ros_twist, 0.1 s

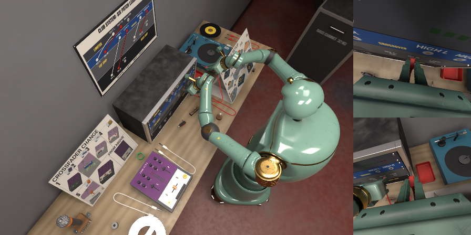R 566 -214 256, 68 0 -73, -1 -100 -1, 13. L 630 -69 151, 55 0 -83, -2 -100 -1, 13. Base. Camera 259 631 1298, 25 -39 -89, -84 -54 0

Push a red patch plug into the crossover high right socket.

right_twist: {linear: {x: 0.000, y: 0.000, z: 0.000}, angular: {x: 0.00, y: 0.00, z: 0.00}}
right_gripper: {position: 0.000}
left_twist: {linear: {x: 0.000, y: 0.000, z: 0.000}, angular: {x: 0.00, y: 0.00, z: 0.00}}
left_gripper: {position: 0.000}
cmd_vel: {linear: {x: 0.000, y: 0.000}, angular: {z: 0.00}}
